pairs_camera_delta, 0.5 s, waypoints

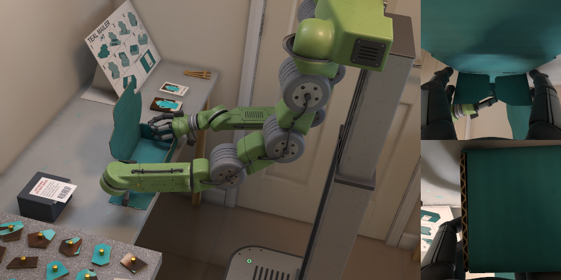R -205 -38 1806, -93 14 34, -20 57 -79, 5, tips 18 -19 146, 18 1 143, -18 -3 137, -18 -15 146. L -226 114 1658, 13 3 99, -97 -19 13, 126, tips 18 76 145, 18 -75 145, -18 -77 144, -18 84 140. Base. Camera 1135, 7 -79 -61

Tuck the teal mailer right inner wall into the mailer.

R: position x=+3 y=+24 z=+20 rotation rx=-1.1 ry=+2.3 rz=-2.3 grip=-5 thumb thumb_x=+0 thumb_y=+12 thumb_z=-4 index index_x=+0 index_y=-8 index_z=-4 middle middle_x=+0 middle_y=+0 middle_z=+3 ring ring_x=+0 ring_y=+15 ring_z=-6 | L: position x=-2 y=+1 z=+1 rotation rx=-0.1 ry=+0.1 rz=-0.1 grip=-24 thumb thumb_x=+0 thumb_y=-6 thumb_z=+1 index index_x=+0 index_y=+23 index_z=+5 middle middle_x=+0 middle_y=+25 middle_z=+6 ring ring_x=+0 ring_y=-15 ring_z=+7 | base forward=+0 left=+0 turn_left=+0.0
